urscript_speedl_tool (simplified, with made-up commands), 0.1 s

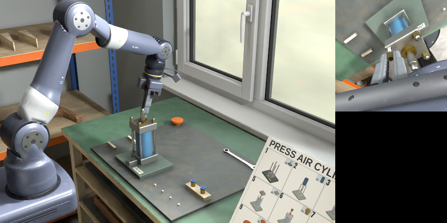R -92 614 1421, -25 97 -8, 31 0 -95, 12. Base. Camera 826, -1 40 92, 100 2 0

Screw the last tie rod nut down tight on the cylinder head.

speedl(in_tool([0.006, -0.004, 0.038, 0.00, 0.00, 0.00]), a=5)
rq_move(255)
set_base([0.000, 0.000, 0.00])
